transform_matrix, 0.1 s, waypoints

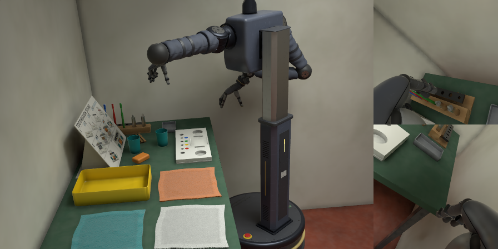R 249 -60 84, 0 0 -100, 71 70 0, 96, tips 15 -12 123, 21 106 124, 4 106 125, -13 107 122, -28 104 102. L 401 331 303, 0 0 -100, -98 -18 0, 96, tips 15 11 123, 23 -103 125, 6 -105 125, -10 -40 69, -21 -38 62. Base. Camera -1300 1572 906, 71 -59 -38, -66 -75 -7
right matrix: -0.705 0.710 0.000 0.249 0.710 0.705 0.000 -0.060 -0.001 0.000 -1.000 0.084; gripper: 0.096; thumb: 0.015 -0.012 0.123; index: 0.021 0.106 0.124; middle: 0.004 0.106 0.125; ring: -0.013 0.107 0.122; little: -0.028 0.104 0.102
left matrix: 0.181 -0.984 0.000 0.401 -0.984 -0.181 0.001 0.331 -0.001 -0.001 -1.000 0.303; gripper: 0.096; thumb: 0.015 0.011 0.123; index: 0.023 -0.103 0.125; middle: 0.006 -0.105 0.125; ring: -0.010 -0.040 0.069; little: -0.021 -0.038 0.062
base: 0.000 0.000 0.000

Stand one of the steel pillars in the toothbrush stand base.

right matrix: -0.704 0.710 0.001 0.249 0.710 0.704 0.003 -0.059 0.002 0.003 -1.000 0.084
left matrix: 0.234 -0.972 0.000 0.412 -0.972 -0.234 0.001 0.339 -0.001 0.000 -1.000 0.291; gripper: 0.077; thumb: 0.015 0.000 0.124; index: 0.023 -0.089 0.126; middle: 0.006 -0.094 0.125; ring: -0.010 -0.040 0.066; little: -0.021 -0.039 0.060
